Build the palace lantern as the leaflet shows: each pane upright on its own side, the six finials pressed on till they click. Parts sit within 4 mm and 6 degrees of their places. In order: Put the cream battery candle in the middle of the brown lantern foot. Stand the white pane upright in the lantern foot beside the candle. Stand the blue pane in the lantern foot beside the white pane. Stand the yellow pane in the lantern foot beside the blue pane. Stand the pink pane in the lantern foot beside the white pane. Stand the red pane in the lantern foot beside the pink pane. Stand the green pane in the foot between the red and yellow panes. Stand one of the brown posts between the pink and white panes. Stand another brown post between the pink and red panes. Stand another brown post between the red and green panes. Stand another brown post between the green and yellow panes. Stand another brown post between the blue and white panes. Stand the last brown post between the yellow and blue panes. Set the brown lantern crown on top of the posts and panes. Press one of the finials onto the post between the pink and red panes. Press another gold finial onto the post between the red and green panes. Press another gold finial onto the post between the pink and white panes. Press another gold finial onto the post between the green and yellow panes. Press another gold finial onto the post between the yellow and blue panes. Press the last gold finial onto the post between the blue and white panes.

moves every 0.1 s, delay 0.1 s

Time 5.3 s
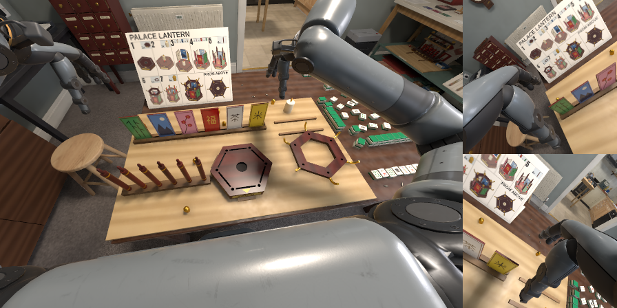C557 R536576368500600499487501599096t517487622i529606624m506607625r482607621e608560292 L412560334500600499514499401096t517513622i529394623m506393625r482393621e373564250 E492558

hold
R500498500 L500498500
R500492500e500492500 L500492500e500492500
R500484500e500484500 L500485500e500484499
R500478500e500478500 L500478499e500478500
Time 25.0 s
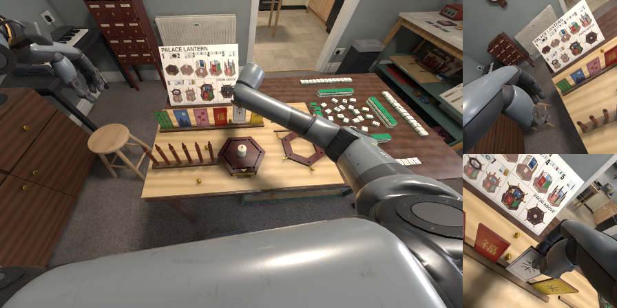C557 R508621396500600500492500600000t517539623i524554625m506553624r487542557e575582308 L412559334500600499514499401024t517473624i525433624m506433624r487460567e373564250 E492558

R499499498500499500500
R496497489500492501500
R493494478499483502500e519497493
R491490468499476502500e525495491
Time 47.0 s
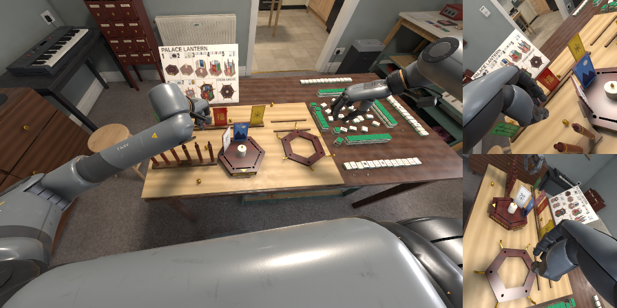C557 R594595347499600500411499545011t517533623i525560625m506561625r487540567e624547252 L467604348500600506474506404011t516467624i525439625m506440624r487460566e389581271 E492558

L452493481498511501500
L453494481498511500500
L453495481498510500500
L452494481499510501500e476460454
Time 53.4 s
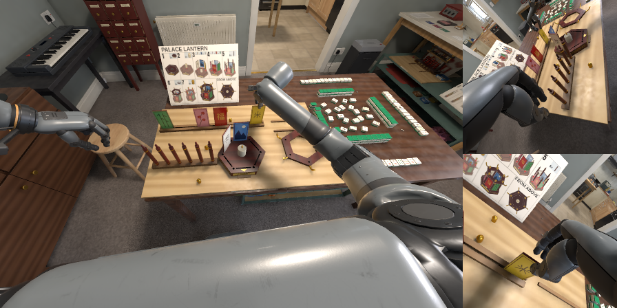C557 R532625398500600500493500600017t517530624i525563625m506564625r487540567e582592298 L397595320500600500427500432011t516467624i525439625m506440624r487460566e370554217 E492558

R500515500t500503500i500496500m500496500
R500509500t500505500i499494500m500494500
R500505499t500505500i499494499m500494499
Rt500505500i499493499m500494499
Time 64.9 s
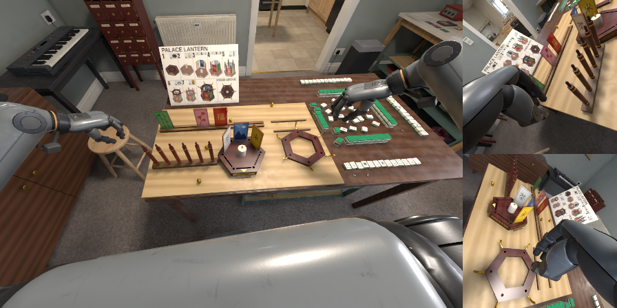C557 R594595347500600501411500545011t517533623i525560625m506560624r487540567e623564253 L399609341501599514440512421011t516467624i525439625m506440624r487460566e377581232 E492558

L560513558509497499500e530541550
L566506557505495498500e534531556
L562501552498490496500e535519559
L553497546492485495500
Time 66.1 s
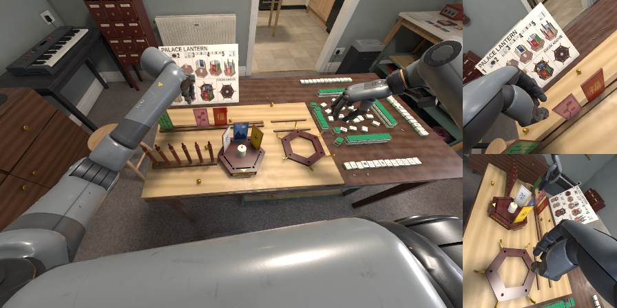C557 R594595347500600500411500545011t517533623i525560625m506560624r487540567e623564253 L456605391502600499498499400011t516467624i525439625m506440624r487460566e416584291 E492558

L512491506501492501500
L505495503
hold
hold
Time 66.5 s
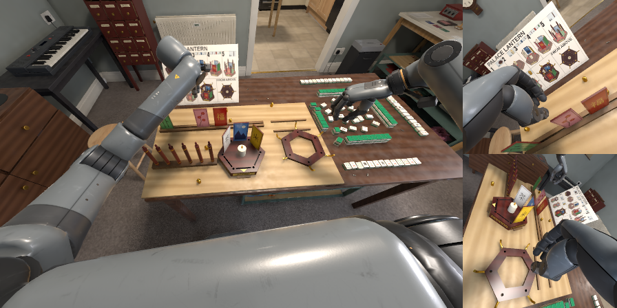C557 R594595347500600501411500545011t517533623i525560625m506560624r487540567e623564253 L460602393500600500508500400011t516467624i525439625m506440624r487460566e419582294 E492558

L500514500500500501500t500501500i500499500m500499500
L500528500t500503500i500497500m500497500
L501535499
L501533499
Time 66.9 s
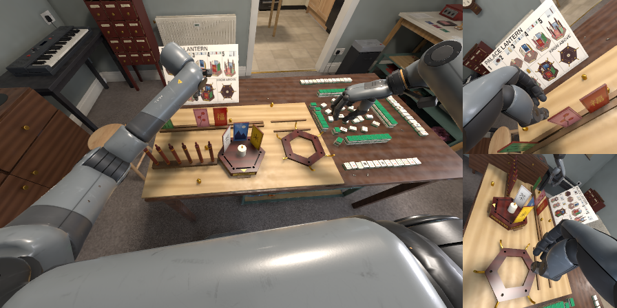C557 R594595347500600501411500545011t517533623i525560625m506560624r487540567e623564253 L460610393499600500508500400015t516469624i525438625m506438624r487460566e420586292 E492558

L500520500
hold
hold
L500500499
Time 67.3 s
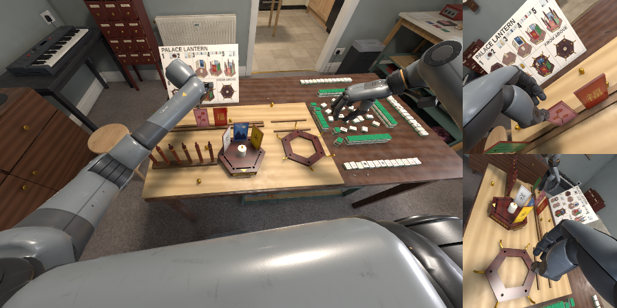C557 R594595347500600501411500545011t517533623i525560625m506560624r487540567e623564253 L460617393500600500508500400017t516470624i525436625m506437624r487460566e421587291 E492558

L500501500
L501508500
L502515501
L501521500
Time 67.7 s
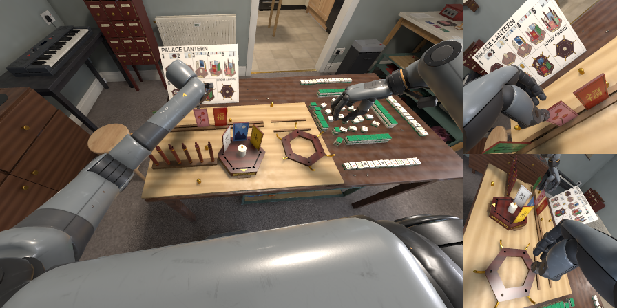C557 R594595347500600501411500545011t517533623i525560625m506560624r487540567e623564253 L461619393500600500508500400017t516470624i525436625m506437624r487460566e421588290 E492558

L500522500
L500519500
L500514500t501496500i500504499m500503500
L500509500t501494500i499507499m500505500
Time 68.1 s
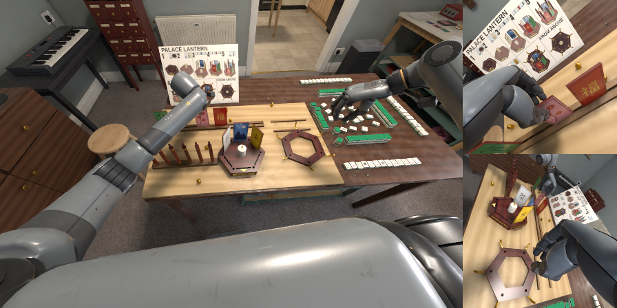C557 R594595347500600500411500545011t517533623i525560625m506560624r487540567e623564253 L461628393499600500508500400017t516470624i525437625m506437624r487460566e422591289 E492558

L500505500m500505500
Lt500495500i500504500m500505500
Lt500496500i500504500m500505500
Lt500496500i500504500m500505500
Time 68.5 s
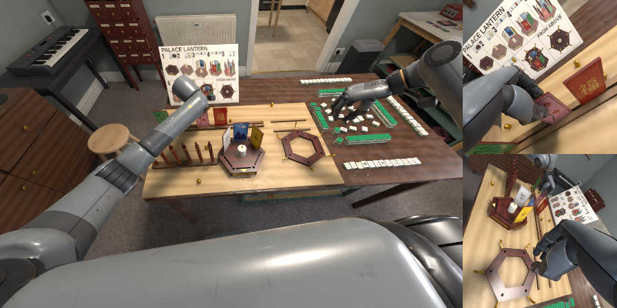C557 R594595347500600500411500545011t517533623i525560625m506560624r487540567e623564253 L461630393499600500508500400004t517464624i524443624m506443625r487460566e422591289 E492558

Lt500499500i500501500m500501500
Lt501487495i500505498m500505497r500500499
Lt503475489i499510495m500510494r500500497
Lt504467483i499515492m500515491
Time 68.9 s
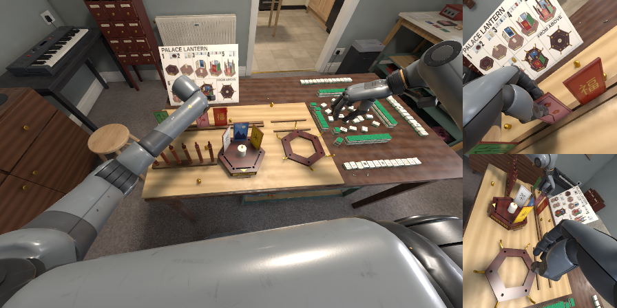C557 R594595347500600501411500545011t517533623i525560625m506560624r487540567e623564253 L461629393500600500508500400000t517462623i524445624m506445625r487460566e422591289 E492558

L500499500t505469485r500500497
L500493500t505470485i499516493r500500497
L500486499r500500497
L500482499r500500497e494494503
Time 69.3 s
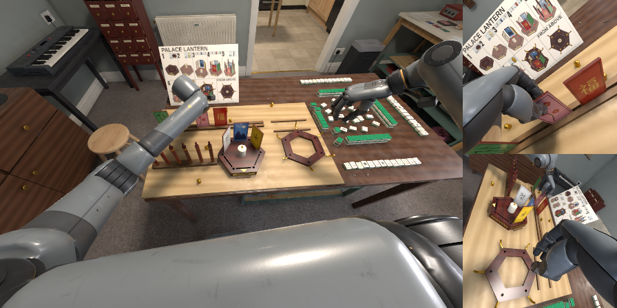C557 R594595347500600500411500545011t517533623i525560625m506560624r487540567e623564253 L461628393500600500508500400000t516460623i524445624m506445624r487460562e422590289 E492558

L500482500
L500488500r500499497
L500496500
hold
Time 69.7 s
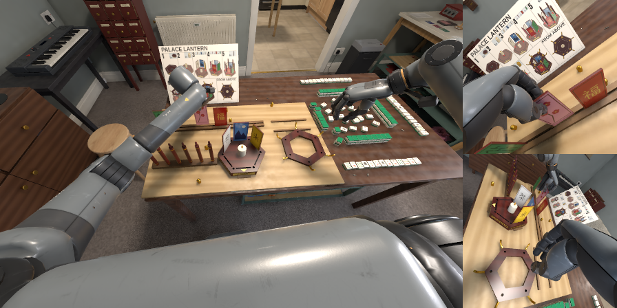C557 R594594347500600500411500545011t517533623i525560625m506560624r487540567e623564253 L461622393500600500508500400000t516460623i524445624m506445624r487459558e421588290 E492558

Lr500499499
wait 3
L501499500
hold
L501500499
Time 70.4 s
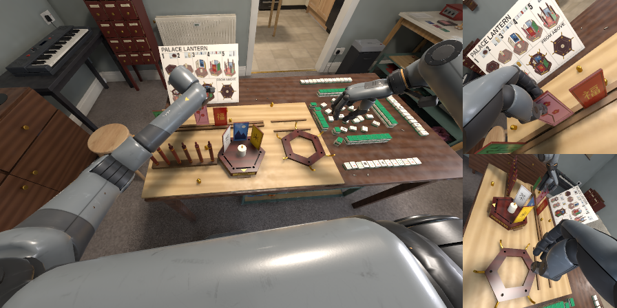C557 R594594347500600500411500545011t517533623i525560625m506560624r487540567e623564253 L461622393500600500508500400000t516460623i524445624m506445624r487458557e421588290 E492558

hold
hold
L499493488501506499500
L499486475501512498500
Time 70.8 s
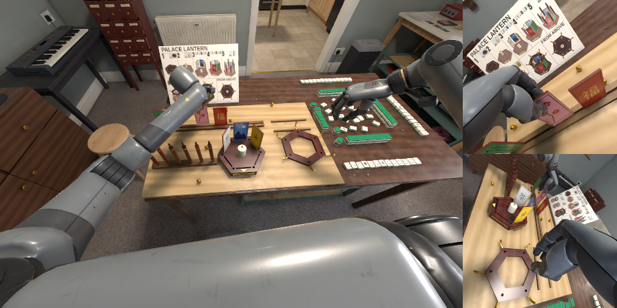C557 R594595347500600500411500545011t517533623i525560625m506560624r487540567e623564253 L461621391500600500504500400000t516460623i524445624m506445624r487458557e419589288 E492558

L498481465500517498500
L500479458499520498500
L504480455500521498500
L509484454500522498500
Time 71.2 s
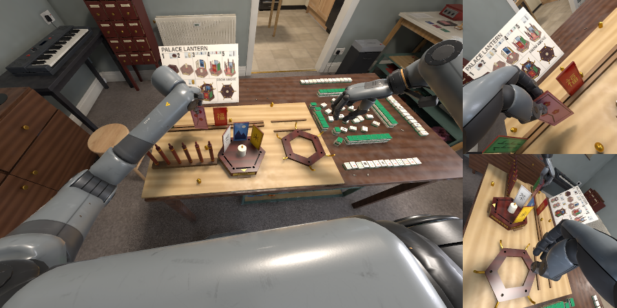C557 R594594347500600500411500545011t517533623i525560625m506560624r487540567e623564253 L462613375503600501477502403000t516460623i524445624m506445624r487458557e408593279 E492558

L514490455499522498500
L519494456499522498500
L524497457499522498500
L528499459499522498500
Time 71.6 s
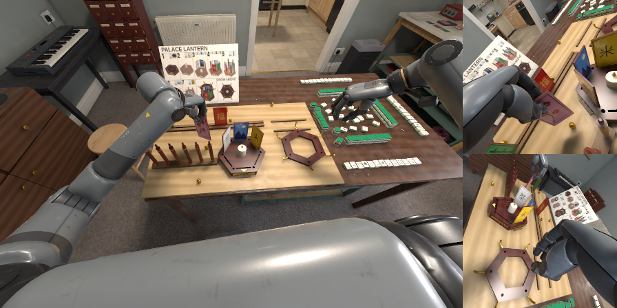C557 R594594347500600500411500545011t517533623i525560625m506560624r487540567e623564253 L470609356506600500448503415000t516460623i524445624m506445624r487458557e401595271 E492558

L533500464499521498500
L537501467499521498500
L540502471499521498500
L538505476499520498500
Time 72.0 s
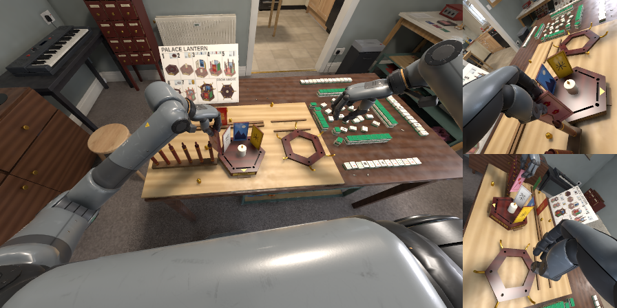C557 R594594347500600500411500545011t517533623i525560625m506560624r487540567e623564253 L485610341508600497424504435000t516460623i524445624m506445624r487458557e403596271 E492558

L526514484499513498500
L514521492500506498500
L504515497500502499500
L501505499
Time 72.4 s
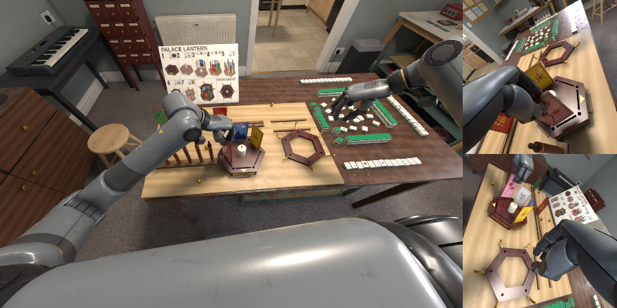C557 R594594347500600500411500545011t517533623i525560625m506560624r487540567e623564253 L493616337509599495416505445000t516460623i524445624m506445624r487458557e405598270 E492558

hold
L500500500
hold
L500502500500501500500
L500505500
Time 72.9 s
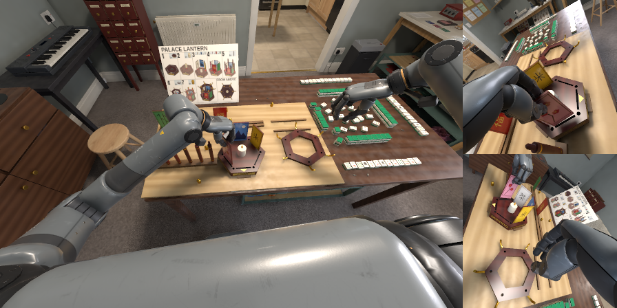C557 R594595347500600500411500545011t517533623i525560625m506560624r487540567e623564253 L493617337509599495416505445000t516460623i524445624m506445624r487458557e405598270 E492558

L500506500
L500506500
L500506500
L500506501t506471485i499517492r500499500
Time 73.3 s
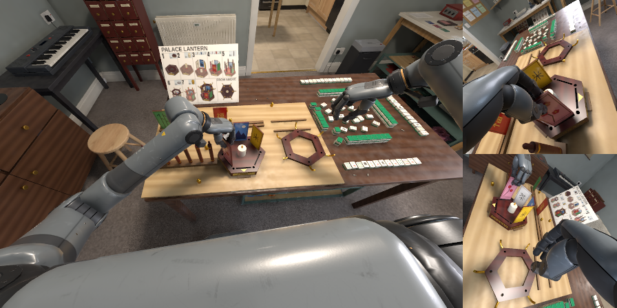C557 R594594347500600500411500545011t517533623i525560625m506560624r487540567e623564253 L493619337509599495416505446000t516460623i524445624m506445624r487458557e405599269 E492558

L499505501
L499503501
L500503499502500501500
L502503497503500502500
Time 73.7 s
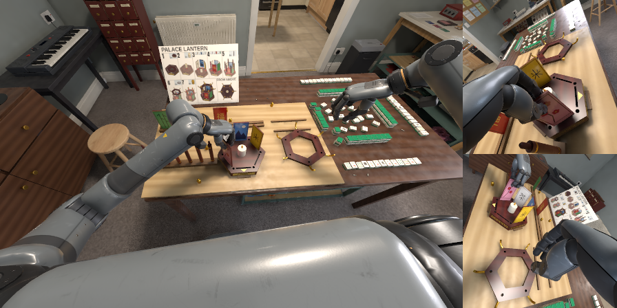C557 R594594347500600500411500545011t517533623i525560625m506560624r487540567e623564253 L493621337509599495416505446000t517460623i524445624m506445624r486457557e405600269 E492558

L502502497502500502500
hold
hold
hold
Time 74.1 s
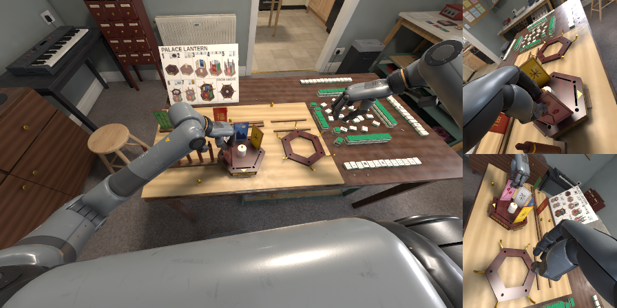C557 R594594347500600500411500545011t517533623i525560625m506560624r487540567e623564253 L493622336507600498416505446000t517460623i524445624m506445624r486457557e405600269 E492558

L501502498502501501500t504476489i499514494m500512493
L503504496504501503500t504480492i499512496m500510495
L503504496t503483494i499510496m500509496
L501503498t502488496i499507497m500506497
L500502500t501495499i500502499m500502499
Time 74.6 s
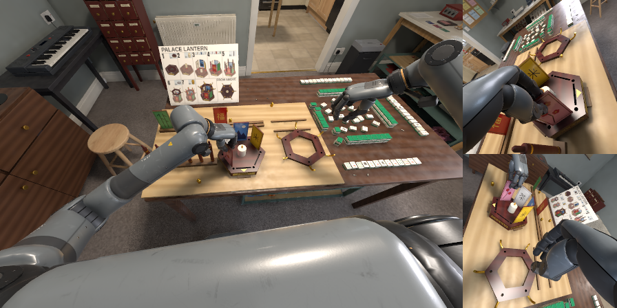C557 R594594347500600501411500545011t517533623i525560625m506560624r487540567e623564253 L494624335504600501415504447000t517461623i524445624m506445624r486457557e405600268 E492558

Lt500500499i500499500m500499500
Li500499500m500499500
Lt500501500i500498500m500498500
Lt500502500i500498500m500498500
Lt500503500i500497500m500497500
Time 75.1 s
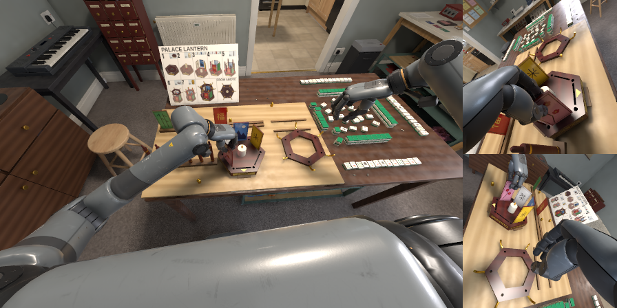C557 R594594347500600500411500545011t517533623i525560625m506560624r487540567e623564253 L494624335504600501415504447005t517463623i525442624m506443624r486457557e405600268 E492558

hold
Lt500502500i500499500m500498500r500501504
Lr500503506
Lt500501500r500502507
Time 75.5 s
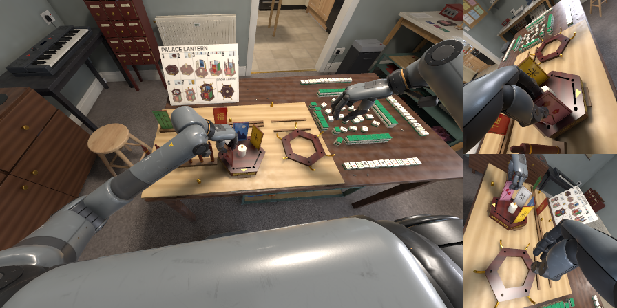C557 R594594347500600501411500545011t517533623i525560625m506560624r487540567e623564253 L494624335504600501415504447009t517466623i525440624m506440624r487459560e405600268 E492558

Lr500501505
Lr500500504
L500499500
L500496500
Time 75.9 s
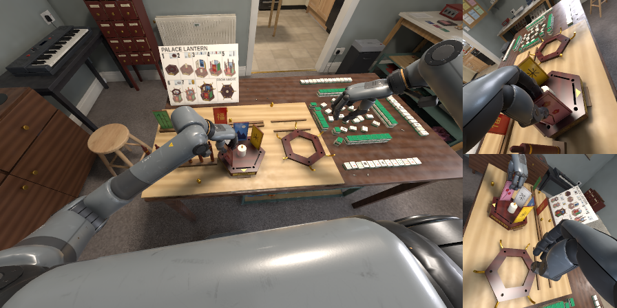C557 R594594347500600501411500545011t517533623i525560625m506560624r487540567e623564253 L494624335504600501415504447010t517466623i525440624m506440624r487460566e405600268 E492558

L500493500
L500489500
L500485500
L500480499
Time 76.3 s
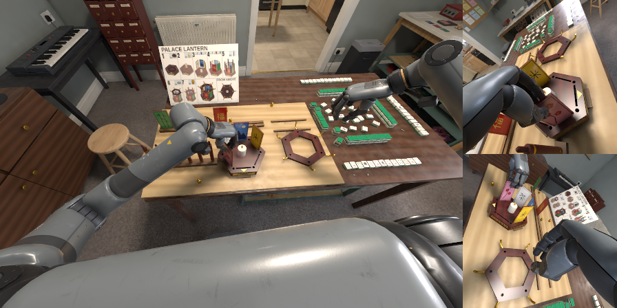C557 R594594347500600500411500545011t517533623i525560625m506560624r487540567e623564253 L494619335504600501415504447010t517466623i525440624m506440625r487460566e405599269 E492558

L499477500
L499477505500498500500
L498480512500494500500t500504500i500497500m500497500
L496490526499486501500
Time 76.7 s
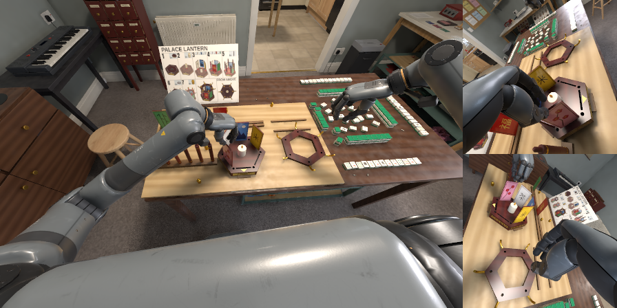C557 R594594347500600501411500545011t517533623i525560625m506560624r487540567e623564253 L494610338504600502417504444012t517467623i525439624m506439624r487460566e406596274 E492558

L493500540499479501500i500497500
L492506546499476501500m500499500
L492507547500475500500
L492507547500475500500
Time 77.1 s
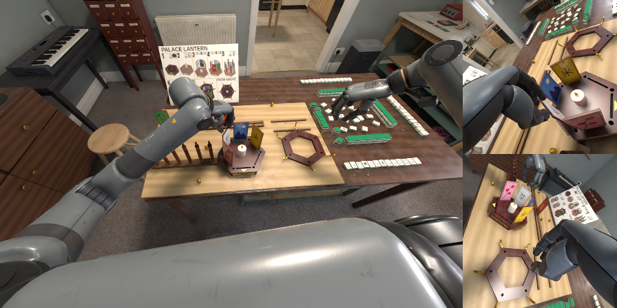C557 R594594347500600501411500545011t517533623i525560625m506560624r487540567e623564253 L490611356503600500441502420017t517470623i525436624m506437624r487460566e412595280 E492558

L492506547500475501500
L492506547500475501500
L492507547500475501500
L492507547500475501500
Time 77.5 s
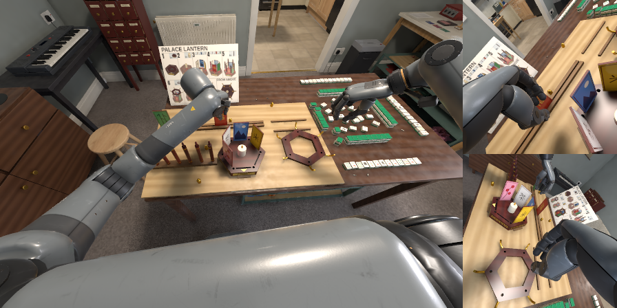C557 R594594347500600501411500545011t517533623i525560625m506560624r487540567e623564253 L487614376501600499474500404017t517470623i525436624m506437624r487460566e423592288 E492558

L493507546501476501500
L494506541501479501500
L495505532501483501500e519480516
L496502518501490501500e508485510
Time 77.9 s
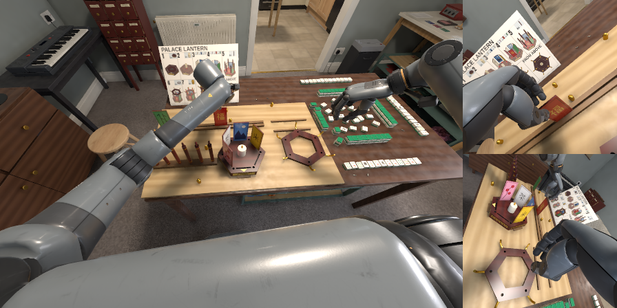C557 R594595347500600501411500545011t517533623i525560625m506560624r487540567e623564253 L485617393500600499504499400017t517470623i525436624m506437624r487460566e434584296 E492558

L497500506
hold
hold
L500508500
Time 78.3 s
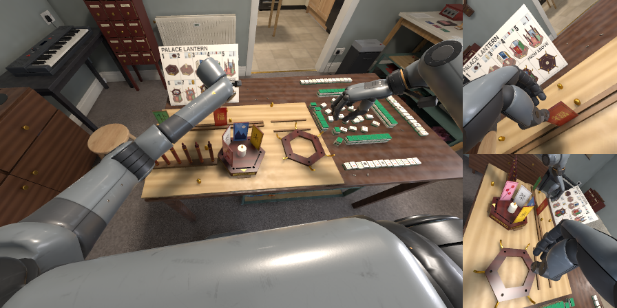C557 R594595347500600501411500545011t517533623i525560625m506560624r487540567e623564253 L484617395500600500507500400017t517470623i525436624m506437624r487460566e435583297 E492558

L501516500500501500500e497501499
L501521500e494500499
L500522500501501499500e496502499
L500519500
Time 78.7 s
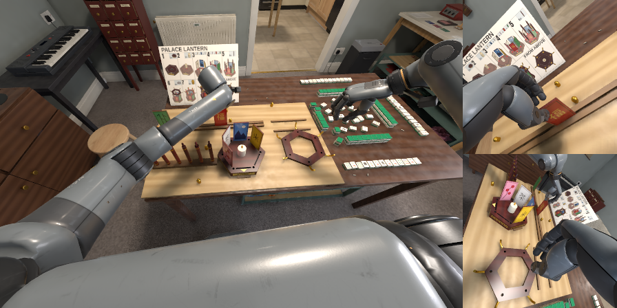C557 R594595347500600500411500545011t517533623i525560625m506560624r487540567e623564253 L484625395500600500506500400017t517470623i525436624m506437624r487460566e433584296 E492558

L500514500t500499500i500502500m500503500
L501509500500500500500t500496500i500504500m500505500
L501505500i500504500m500505500
Li500505500m500505500
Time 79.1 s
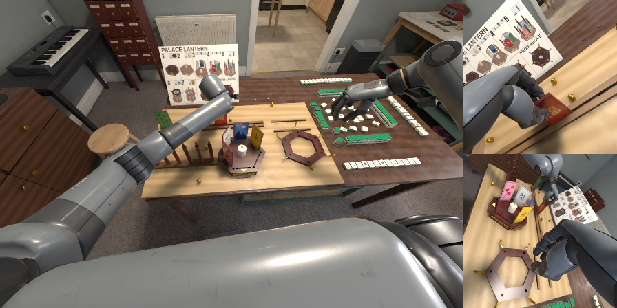C557 R594595347500600501411500545011t517533623i525560625m506560624r487540567e623564253 L484629395500600500506500400011t517467623i525440625m506441625r487460566e434585296 E492558

Lt500497501i500505500m500505500
L499500499i500505500m500505500
Lt500496500i500505500m500505500
Lt500496500i500505500m500501500
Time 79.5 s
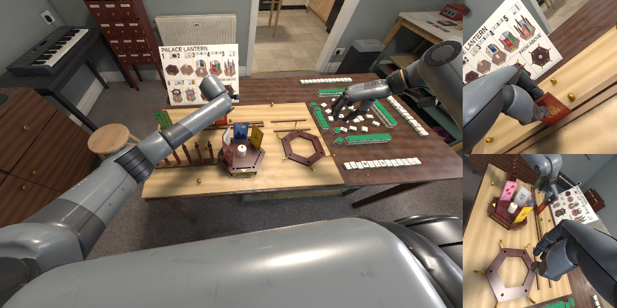C557 R594595347500600500411500545011t517533623i525560625m506560624r487540567e623564253 L484630395500600500506500400003t517465624i524445625m506446625r487460566e434585296 E492558

Lt501487496i500505498m500505497r500500499
Lt503475490i499510495m500511494r500500497
L500499500t504467483i499515492m500515490
L500493500t504469484r500500497
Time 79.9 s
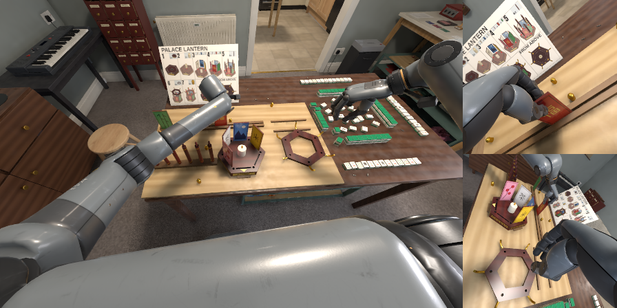C557 R594595347500600500411500545011t517533623i525560625m506560624r487540567e623564253 L484630395500600500506500400000t517462623i524446624m506447624r487460564e434585295 E492558

L500486500t505469485i499517493m500517491r500500497
L500482500i499517492r500500497
L500482500r500500497
L500489500
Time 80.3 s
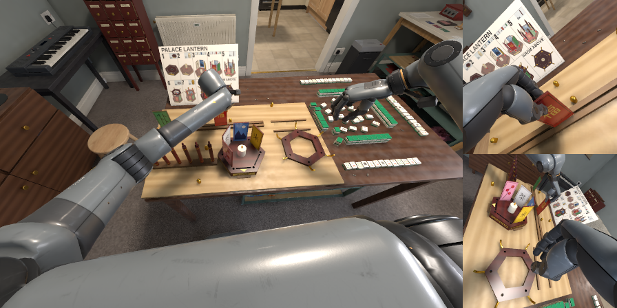C557 R594595347500600500411500545011t517533623i525560625m506560624r487540567e623564253 L484623395501600501506500400000t517462623i524447624m506448625r487460560e433583297 E492558

L500496500r500499497
hold
hold
L505488495r500499499
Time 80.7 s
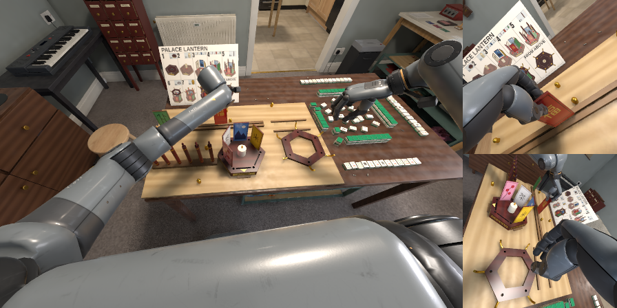C557 R594595347500600500411500545011t517533623i525560625m506560624r487540567e623564253 L484622395501600500506500400000t517462623i524447624m506448625r487459558e433583297 E492558

L511475489
L516464485
L519458482501501499500e499491505
L521455481
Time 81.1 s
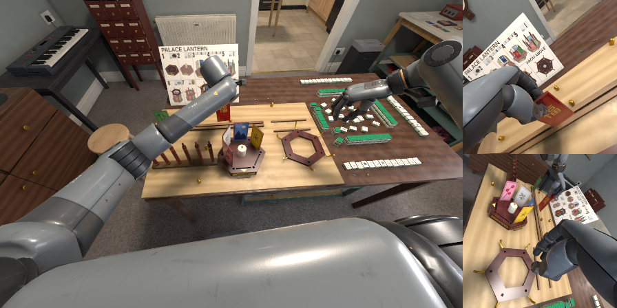C557 R594595347500600500411500545011t517533623i525560625m506560624r487540567e623564253 L491608389501600501505501400000t517462623i524447624m506448625r487458557e433581298 E492558

L520455481
L521456479500501499500
L522460475
L522466468500501499500e501490505
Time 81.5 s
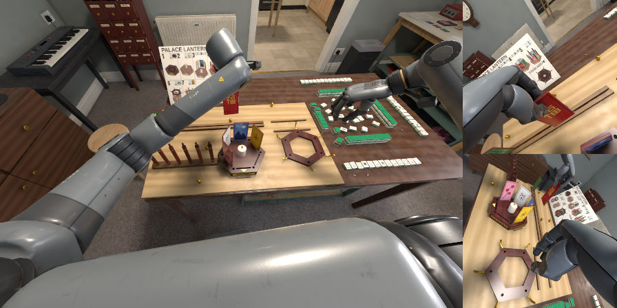C557 R594595347500600500411500545011t517533623i525560625m506560624r487540567e623564253 L500590380503600502504502400000t517462623i524447624m506448625r487458557e435577300 E492558

L522475461500500499500e496490504
L520487456500500499500e497500500
L518497452500501499500e500511495
L515508451500501499500e499518491
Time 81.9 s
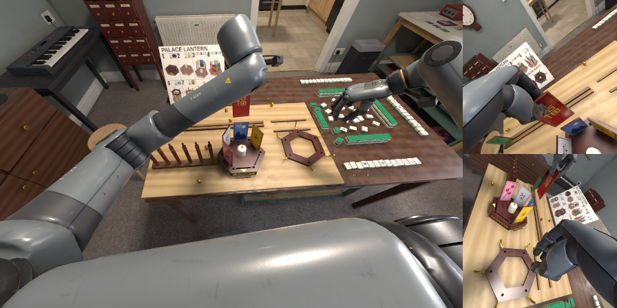C557 R594595347500600500411500545011t517533623i525560625m506560624r487540567e623564253 L508583362504600504504504400000t517462623i524447624m506448625r487458557e434577300 E492558

L511517452
L505527456500501499500
L501533460
L498538462500500499500
